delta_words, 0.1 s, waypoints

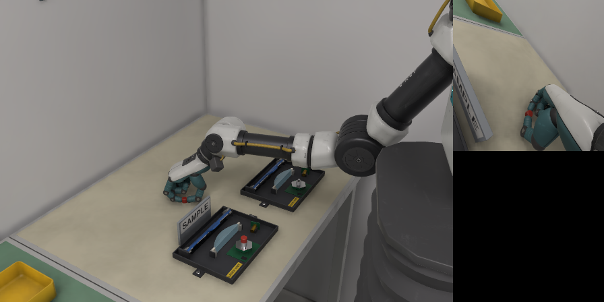R -114 682 966, -4 100 0, -100 -4 6, 2, tips 17 34 105, 18 59 107, 6 44 71, -10 40 63, -21 39 57. Base. Camera 1477, -1 48 88, 100 1 0

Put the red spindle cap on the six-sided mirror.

R up 11 cw 1 close 2t501503499i501495499m500500498r500500497l501500498 B500500500
